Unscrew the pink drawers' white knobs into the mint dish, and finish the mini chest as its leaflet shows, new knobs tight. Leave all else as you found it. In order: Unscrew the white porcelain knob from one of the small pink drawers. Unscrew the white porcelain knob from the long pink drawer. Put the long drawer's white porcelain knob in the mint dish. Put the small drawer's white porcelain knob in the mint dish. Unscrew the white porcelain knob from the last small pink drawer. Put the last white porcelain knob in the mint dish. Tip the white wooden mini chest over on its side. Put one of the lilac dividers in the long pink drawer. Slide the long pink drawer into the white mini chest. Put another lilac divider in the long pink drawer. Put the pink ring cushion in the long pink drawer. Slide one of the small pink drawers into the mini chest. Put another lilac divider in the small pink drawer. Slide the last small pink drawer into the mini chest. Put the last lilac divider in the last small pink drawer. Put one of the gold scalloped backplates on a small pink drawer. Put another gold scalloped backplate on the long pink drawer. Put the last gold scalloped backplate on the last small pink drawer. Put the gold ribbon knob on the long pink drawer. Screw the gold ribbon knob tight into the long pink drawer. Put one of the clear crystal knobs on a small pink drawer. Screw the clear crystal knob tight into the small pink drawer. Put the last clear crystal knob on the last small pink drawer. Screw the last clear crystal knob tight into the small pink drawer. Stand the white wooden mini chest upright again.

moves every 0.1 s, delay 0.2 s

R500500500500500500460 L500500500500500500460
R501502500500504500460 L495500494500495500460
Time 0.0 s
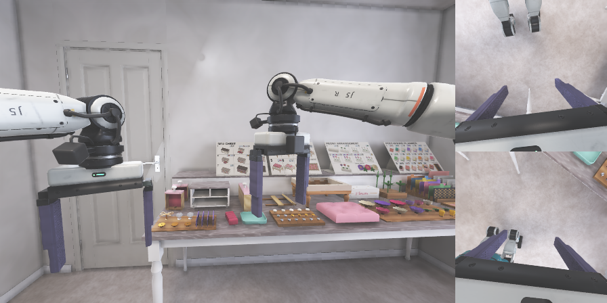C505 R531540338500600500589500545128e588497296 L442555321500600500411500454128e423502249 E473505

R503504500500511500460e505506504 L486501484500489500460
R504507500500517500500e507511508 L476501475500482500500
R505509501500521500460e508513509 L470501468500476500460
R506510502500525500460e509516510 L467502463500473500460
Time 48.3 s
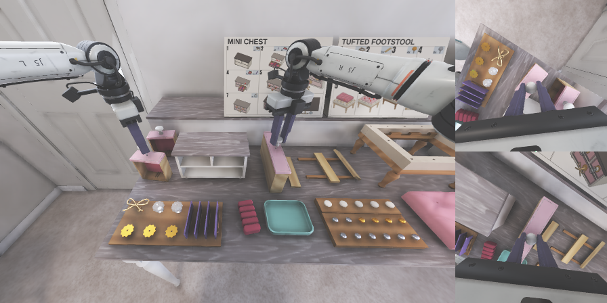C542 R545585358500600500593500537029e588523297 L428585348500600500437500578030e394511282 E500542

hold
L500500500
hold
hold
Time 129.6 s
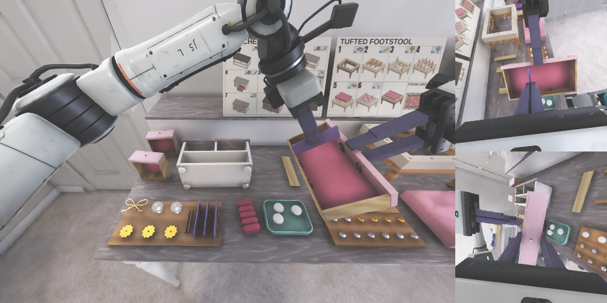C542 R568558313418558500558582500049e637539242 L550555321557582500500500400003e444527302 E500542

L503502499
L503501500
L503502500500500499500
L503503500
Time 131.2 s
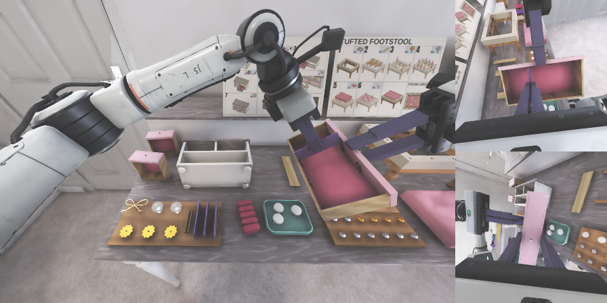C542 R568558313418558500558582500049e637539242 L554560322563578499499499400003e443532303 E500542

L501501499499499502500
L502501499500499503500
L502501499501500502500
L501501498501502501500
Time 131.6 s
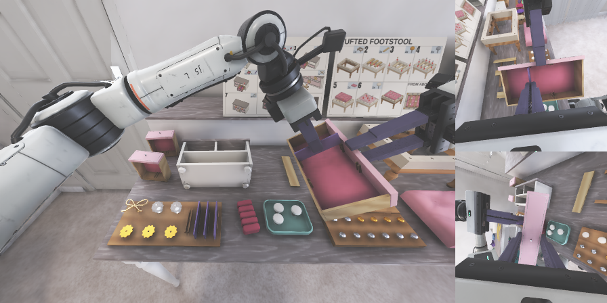C542 R568558313418558500558582500049e637539242 L554560322562579499500499400003e444532303 E500542

hold
L501501498501502501500
L501501497502503501500
hold
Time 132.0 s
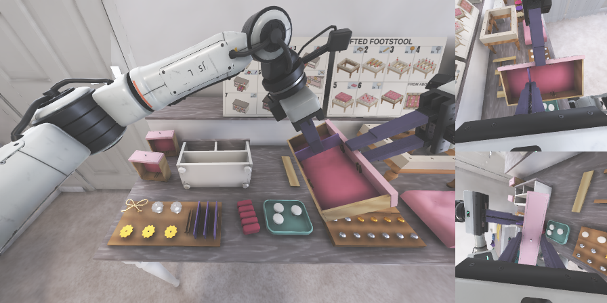C542 R568559313419558500558581500049e637539242 L554560322560580500500500400003e445531302 E500542

L501501499
L501501499499500501500
L502501500499499502500
L501501501499499502500
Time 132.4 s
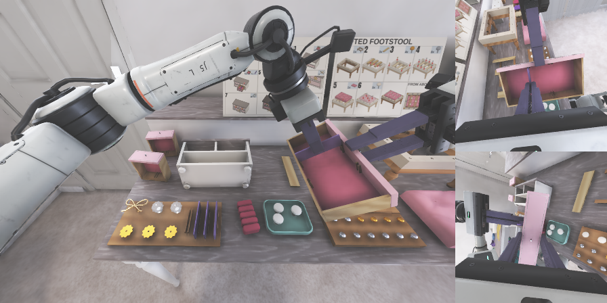C542 R568558313418558499558582500049e637539242 L554561321559580500498502400003e446531302 E500542

L501501500499499501500
L500500500
hold
hold
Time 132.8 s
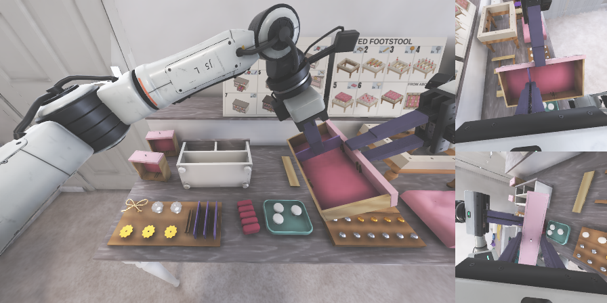C542 R568558313418558499558582500049e636539242 L555561321557582499499500400003e448530302 E500542

L502502501
L504505501500499500500
L505507501
L505508500
L504507500
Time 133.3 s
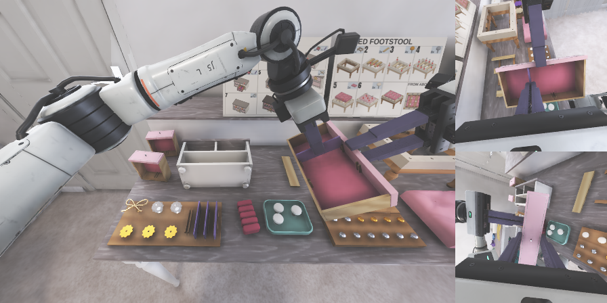C542 R568558313418558500558582500049e637539242 L556562322557582500500500400003e448530302 E500542

L504505500
hold
L501501500
hold
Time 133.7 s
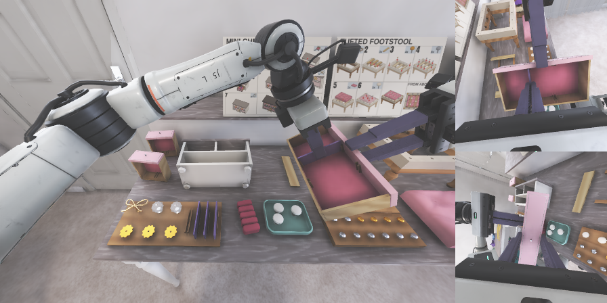C542 R568558313418558500558582500049e637539242 L558565322557582500500500400003e450532302 E500542

hold
L500500500500500500514
hold
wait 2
L500500500
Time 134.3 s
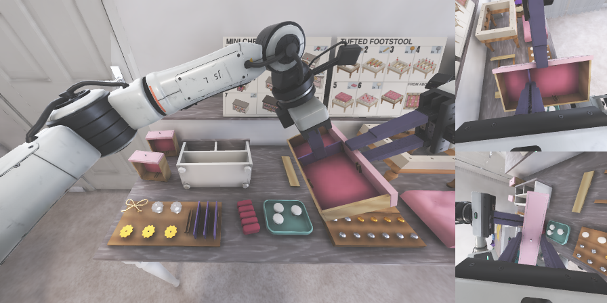C542 R568558313418558500558582500049e637539242 L558565321557582500500500400009e450532302 E500542

hold
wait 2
L491488500
L482477500500499501500
L472480497497495503500
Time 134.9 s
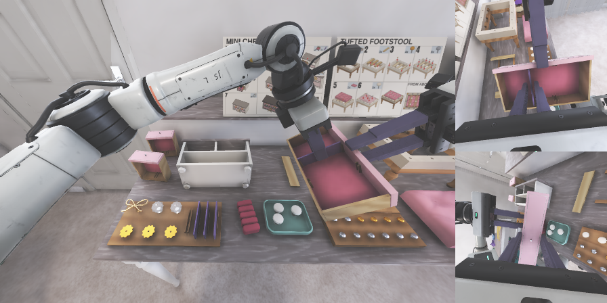C542 R568558313418558499558582500049e636539242 L557565321557582500500500400017e450532302 E500542

L464492494493489505500
L458510492489483508500
L455525489487478510500
L454532488486475511500
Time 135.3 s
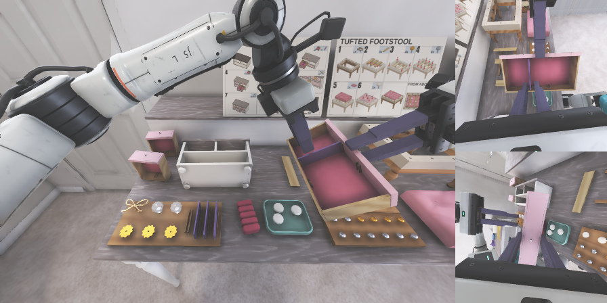C542 R568558313418558499558582500049e636539242 L544559320553585501513493401017e441527302 E500542

L453533488487474512500
L454532488488474512500
L454531488489474512500
L454531488491473511500
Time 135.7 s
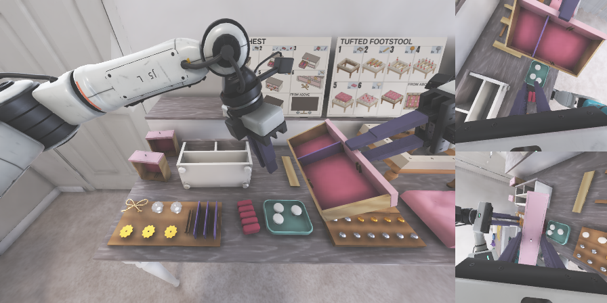C542 R568558313418558499558582500049e637539242 L523573315538593501551480416017e427528301 E500542

L453531488492473511500
L453531488493473512500
L454531489494472512500
L455530489496472511500e478500491
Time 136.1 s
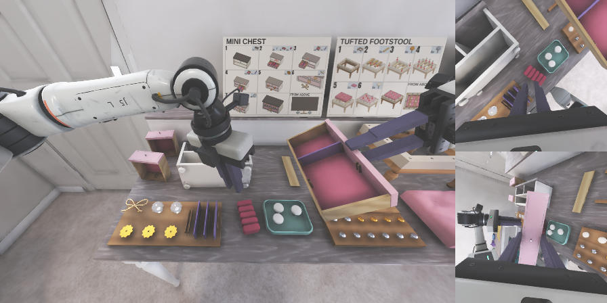C542 R568558313418558499558582500049e637539242 L502586309522598501583482448017e415530298 E500542

L457528489497473511500
L463523490498478509500
L472518492498483507500
L484510496499490505500
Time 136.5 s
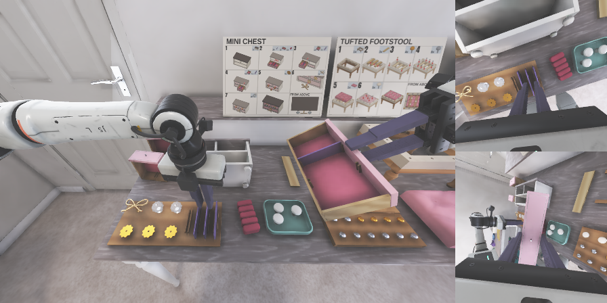C542 R568558313418558499558582500049e637539242 L483599304505600501599495487017e406531294 E500542

hold
hold
hold
hold
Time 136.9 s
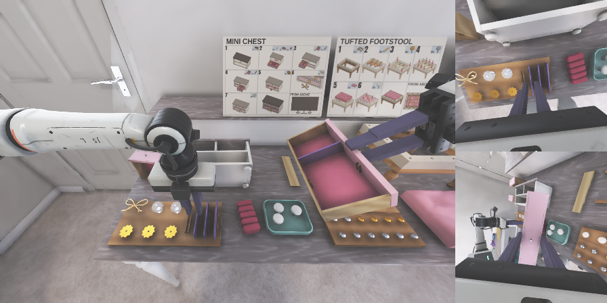C542 R568558313418558499558582500049e636539242 L477603302500600500600500500017e402532293 E500542

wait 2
L500509500
L500518500
L500521500
L499519500
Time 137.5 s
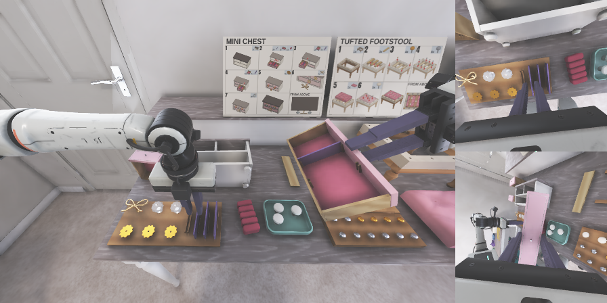C542 R568558313418558499558582500049e636539242 L477605303500600500600500500017e403533293 E500542

L500517500
L500514500
L500508500
hold
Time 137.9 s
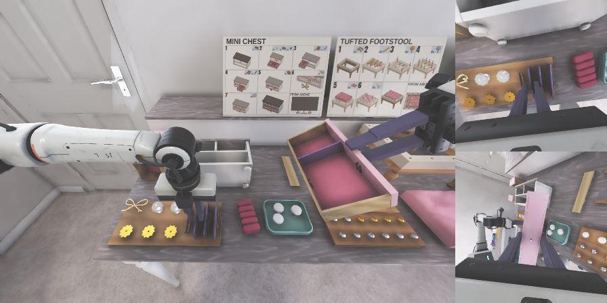C542 R568558313418558499558582500049e637539242 L477613303500600500600500500017e403538293 E500542

hold
hold
L500500500500501499483
hold
L500500500500500500500
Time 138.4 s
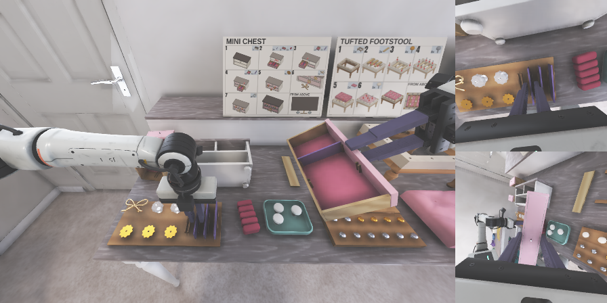C542 R568558313418558499558582500049e636539242 L477615303500600500600500500017e403539293 E500542

hold
hold
hold
hold
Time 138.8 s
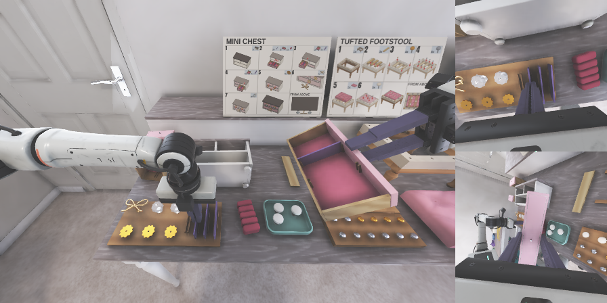C542 R568558313418558499558582500049e636539242 L477615303500600500600500499003e403539293 E500542

hold
L500486500
L501472500
L505464500500504499500
L512462500500509497500
L525463500501516494500
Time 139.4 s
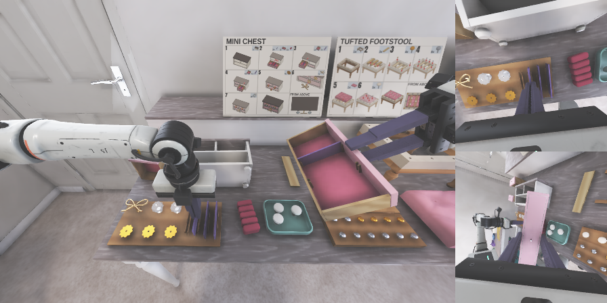C542 R568558313418558499558582500049e637539242 L477607303501600500600499498003e402536293 E500542

L537466501502524491500
L542468502503527490500e517489507
L543468501503527489500
L543467501505527489500
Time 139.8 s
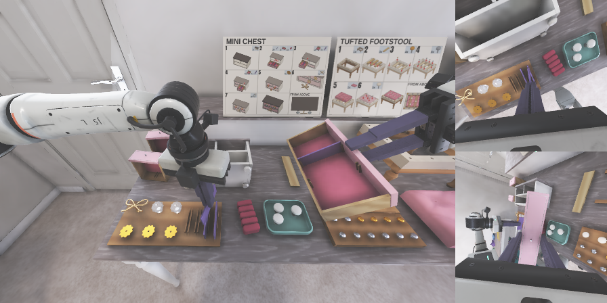C542 R568558313418558499558582500049e636539242 L490591303511599501595490469003e407530295 E500542

L542468502506527489500
L542468501507527488500
L542467501508526488500
L542467502510526489500
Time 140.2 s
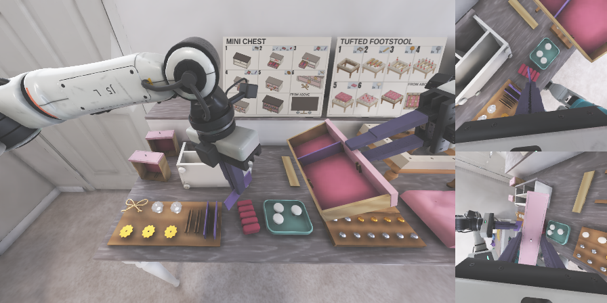C542 R568558313418558499558582500049e636539242 L509576304527596500571480432003e416526298 E500542

L542467502511525489500
L542467501512525489500
L542467501513524489500
L542470502514523489500
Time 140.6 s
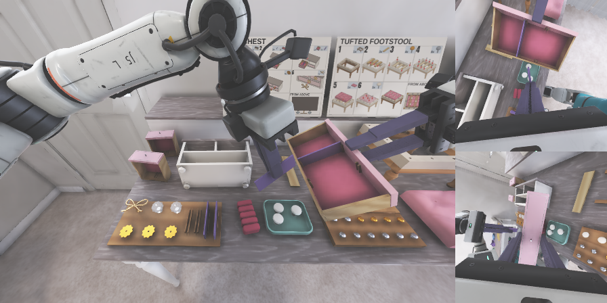C542 R568558313418558499558582500049e636539242 L528561305543590500535483408003e426525300 E500542

L540477502513521489500
L532495501508513493500
R500499500 L521512500
L510512500
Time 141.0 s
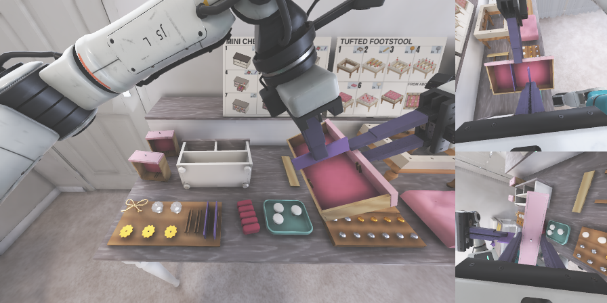C542 R568558313418558499558582500049e636539242 L546550305556583500501499400003e438523301 E500542

hold
hold
L500500500
hold
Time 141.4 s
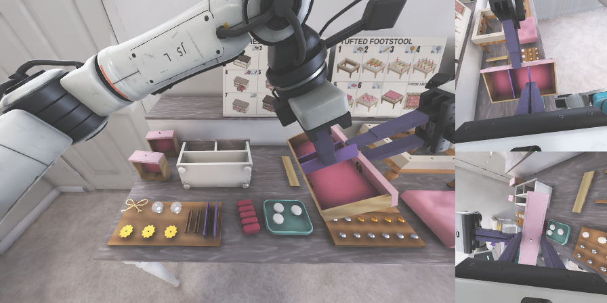C542 R568558313418558499558582500049e637539242 L550554305557582500500500400003e441525302 E500542

hold
hold
L502504499500500500508
L503507498
L503506499
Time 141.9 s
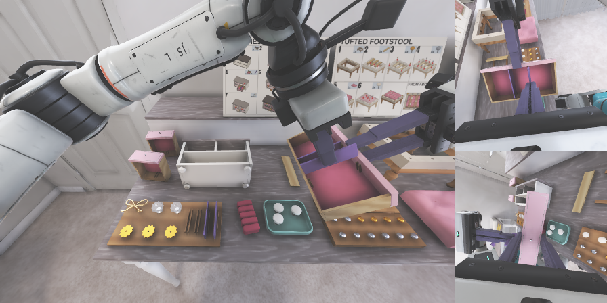C542 R568558313418558499558582500049e636539242 L550554305557582500500500400003e441525302 E500542

L503504500
L503503500
L503501500
L503502500500500499500
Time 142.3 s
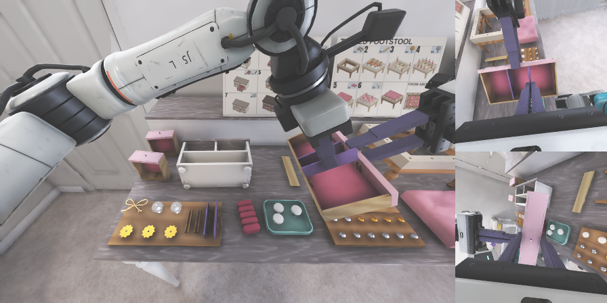C542 R568558313418558499558582500049e637539242 L551556305557582500500500400003e442526302 E500542

L503503500500500498500
L502504500500500497500
L501504500501500497500
L501504500500500497500
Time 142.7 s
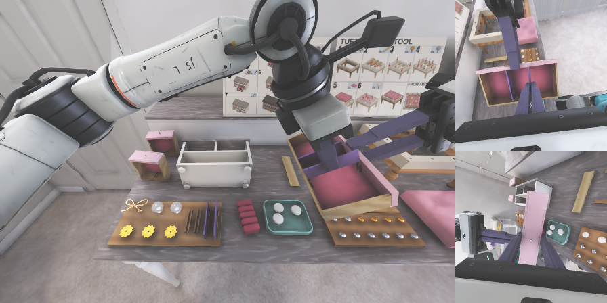C542 R568558313418558499558582500049e636539242 L553558305558581500500500400003e443528302 E500542

L502504500500500497500
L501502501
L500500502
L500500502
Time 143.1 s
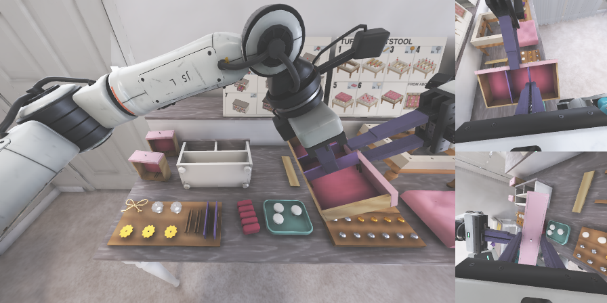C542 R568558313419558499558581500049e636539242 L553559305562579501500501400003e441530302 E500542

L501501502
L500501502
L500500502
L500501501
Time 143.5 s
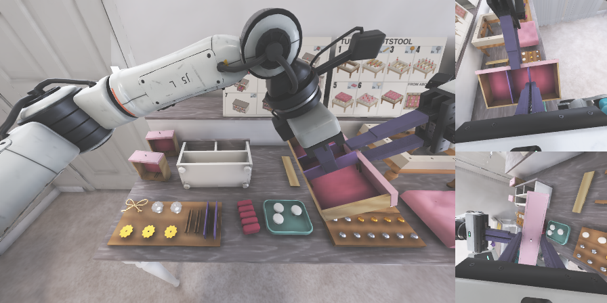C542 R568558313418558500558582500049e637539242 L554560306562578501500501400003e441531302 E500542

L501501499500499500500
L502502498500499501500
L502501499500499502500
L501501499500500502500
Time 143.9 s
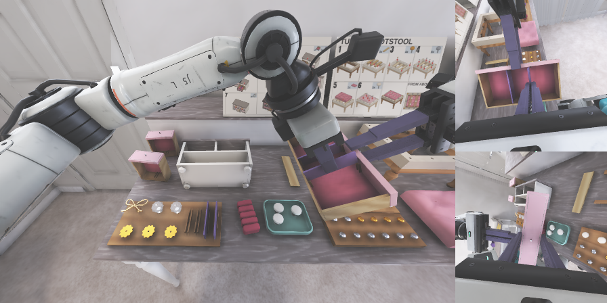C542 R568558313418558500558582500049e637539242 L554560306562578501501500400003e441531303 E500542

L500501498501502502500
hold
L501501498501502501500
L501501498501503501500
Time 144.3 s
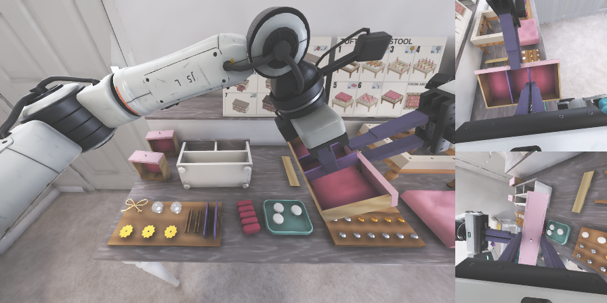C542 R568558313418558499558582500049e637539242 L554560305560580501500501400003e442530302 E500542

L501500498
hold
L501501499500500501500
L501501500499499502500
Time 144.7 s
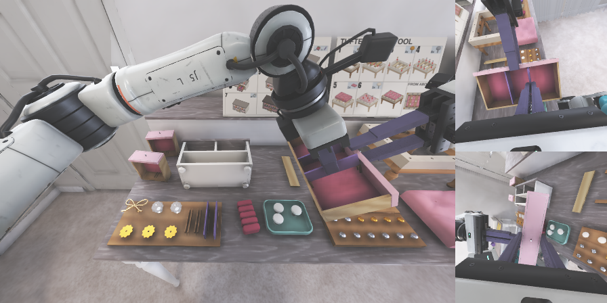C542 R568558313418558499558582500049e636539242 L554560305559581500498502400003e443529302 E500542

L501501501499499502500
L501501501499499501500
hold
hold
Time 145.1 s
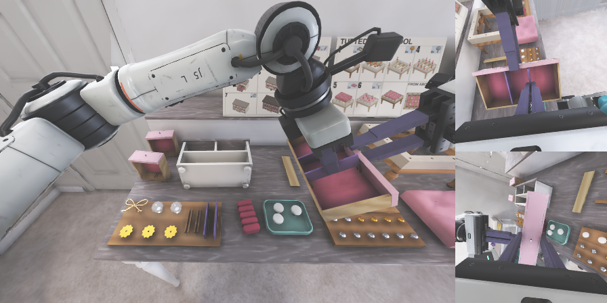C542 R568558313418558499558582500049e636539242 L555561305557582501499501400003e444528302 E500542

L502502500
L504505501
L505507501
L505507500500499500500
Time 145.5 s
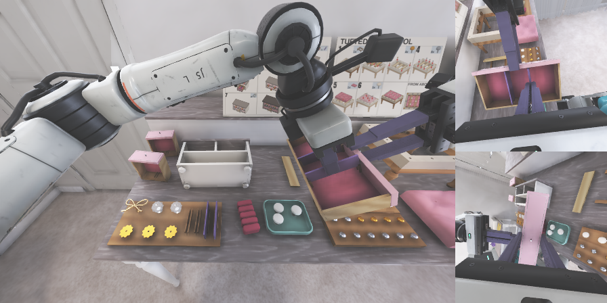C542 R568558313418558499558582500049e637539242 L555561305557582500500501400003e445529302 E500542

L504506500
L503505500
L502503500
L501501500
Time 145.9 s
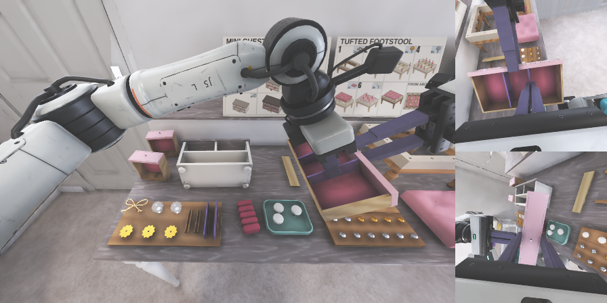C542 R568558313418558499558582500049e636539242 L557564305557582501501500400003e447530302 E500542

hold
hold
L500500500500500500514
hold
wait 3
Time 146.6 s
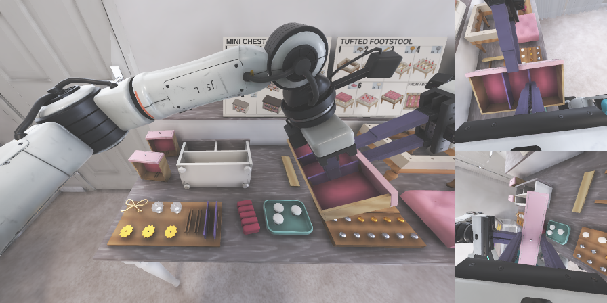C542 R568558313418558499558582500049e636539242 L558565305557582501501500400003e447530302 E500542

hold
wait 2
L491488500
L482477500499499501500
L474482500495492503500
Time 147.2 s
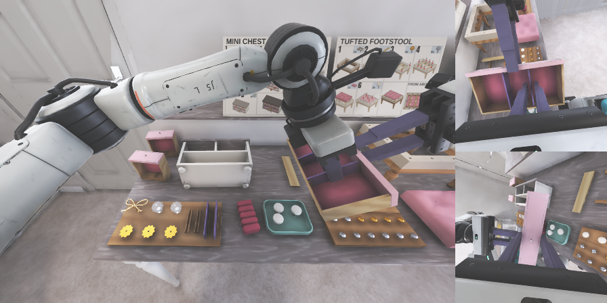C542 R568558313418558499558582500049e636539242 L558565305557582501501500400017e447530302 E500542

L469497500490484507540
L466517501484473511540
L464534501480464514540
L464540501481461515540
